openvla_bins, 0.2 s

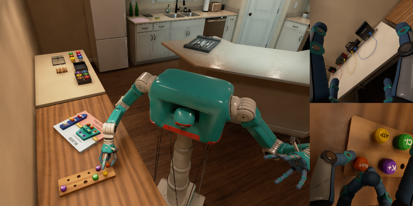R -280 364 1225, -6 100 6, -100 -7 6, 30, tips 0 -21 123, 94 0 110, 0 22 123, 17 0 79. L 484 260 791, -92 31 -25, -38 -51 77, 126, tips 0 73 123, 73 0 123, 0 -73 123, -73 0 123. Base. Camera 1904, 3 -82 -57

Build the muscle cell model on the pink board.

128 128 129 128 128 128 57 128 130 128 128 128 128 128 126 128 128 128 128 128 128 128 128 128 128 255 128 128 128 128 128 128 128 128 128 128 128 128 128 128 128
